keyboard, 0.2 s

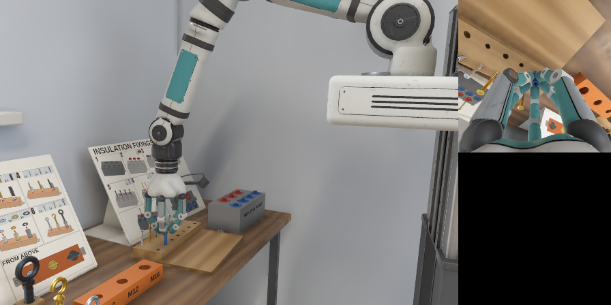R -153 354 962, 0 100 0, -66 0 -75, 16, tips 0 -16 146, 16 -5 147, 10 13 147, -9 13 147, -15 -5 147. Base. Camera 432, 0 15 99, 100 -3 0

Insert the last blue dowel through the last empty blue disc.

> x9 thumb 0 2 1 index -3 1 0 middle -2 -2 0 ring 1 -2 0 little 2 0 0
